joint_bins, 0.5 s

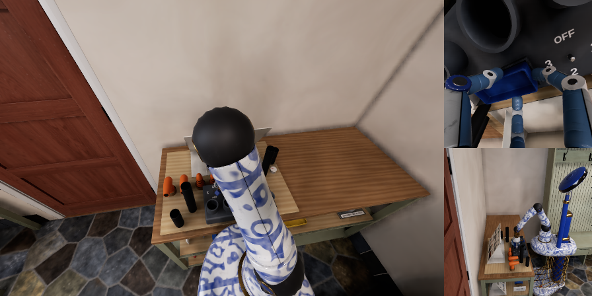R joints -42 26 -33 128 7 32 -23, 402 37 99, 0 -19 -98, 87 49 -9, 48, tips 0 -33 146, 27 14 145, -29 15 146. Torso joints 535. Base. Camera 18 138 779, 68 -11 -73, -16 -99 0

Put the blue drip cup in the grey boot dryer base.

128 128 128 128 128 128 128 90 128 119 130 134 131 130 118 135 131 128 128 128 128
